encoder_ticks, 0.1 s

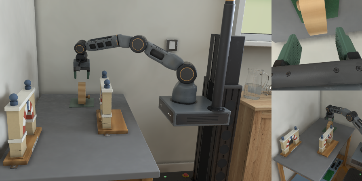R joints 17 56 47 -14 74 -104, 647 -231 177, 0 -25 -97, 100 0 0, 66. Torso joints 466. Base. Camera 604 1374 510, -18 -95 -25, -98 17 5
2246,2684,2578,1885,2886,865,66,466,0,0,2048

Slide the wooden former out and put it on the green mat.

2242,2672,2552,1887,2925,859,66,466,0,0,2048
